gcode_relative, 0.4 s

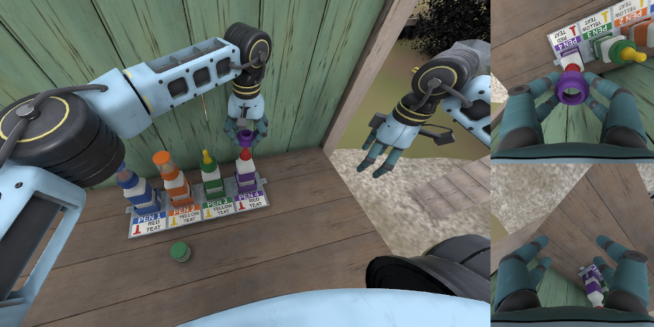R 345 -411 240, 0 1 -100, -73 68 0, 67, tips 19 -42 131, 19 42 131, -19 42 131, -19 -42 131. L 485 -110 255, 0 1 -100, 36 93 1, 31, tips 19 23 130, 19 -24 131, -19 -24 131, -19 24 131. Base. Camera 126 -21 613, 60 -14 -79, -24 -97 0

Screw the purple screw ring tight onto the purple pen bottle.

T1 G91 G1 X0.0 Y0.0 Z0.0 A0.0 B0.0 C0.0 S68.1
T2 G91 G1 X1.2 Y1.4 Z-25.5 A-0.5 B-0.2 C0.1 S16.0
